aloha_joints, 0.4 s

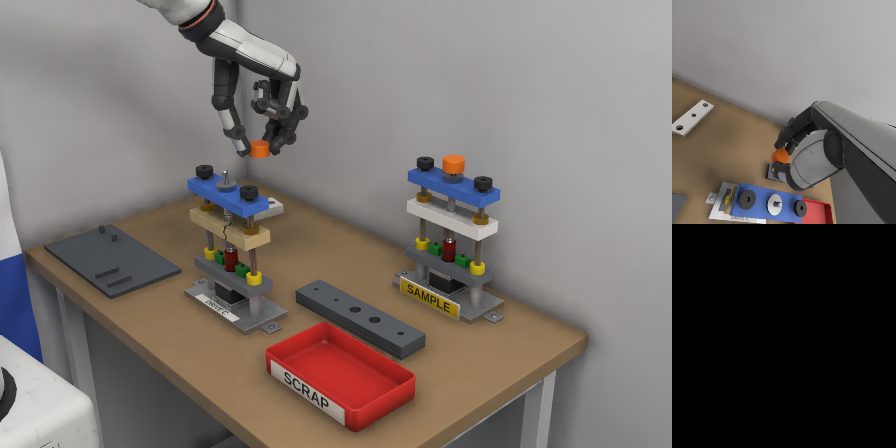R joints -17 6 113 -47 43 51, 623 108 244, -2 0 -100, 94 -34 -2, 22, tips 21 46 176, 34 89 178, 8 90 178, -15 61 80, -31 59 72. Torso joints 531. Base. Camera -166 -754 651, 67 61 -42, 66 -75 -1
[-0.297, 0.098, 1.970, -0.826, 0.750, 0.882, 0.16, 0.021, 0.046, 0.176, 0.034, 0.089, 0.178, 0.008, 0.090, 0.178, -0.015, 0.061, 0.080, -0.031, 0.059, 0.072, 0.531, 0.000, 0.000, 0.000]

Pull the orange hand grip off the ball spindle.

[-0.394, 0.413, 1.755, -1.096, 1.143, 1.483, 0.05, 0.024, 0.080, 0.163, 0.031, 0.072, 0.172, 0.008, 0.072, 0.171, -0.015, 0.062, 0.079, -0.030, 0.059, 0.072, 0.531, 0.000, 0.000, 0.000]
